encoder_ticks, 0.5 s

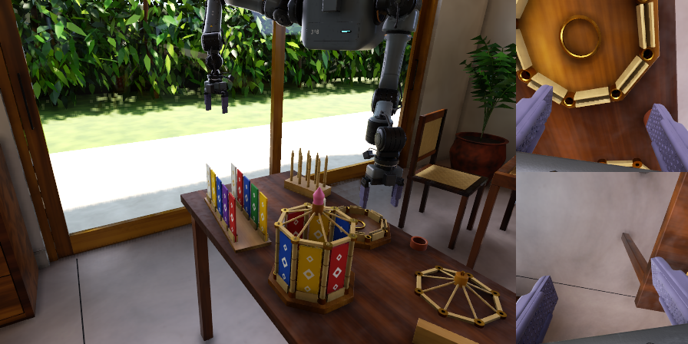R joints -44 114 2 121 -43 -6 129, 310 -435 303, 0 0 -100, 0 100 0, 94. L joints 4 -1 16 84 27 -87 3, 421 374 127, 0 -1 -100, -71 70 -1, 94. Torso joints 658. Base. Camera 1378 626 600, -74 -56 -38, -61 79 1
1546,3349,2066,3430,1564,1982,3517,94,2088,2038,2224,3006,2352,1058,2083,94,658,0,0,2048

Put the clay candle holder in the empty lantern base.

1546,3349,2067,3429,1564,1983,3517,94,2160,2063,2444,2850,2302,1154,2060,94,658,0,0,2048
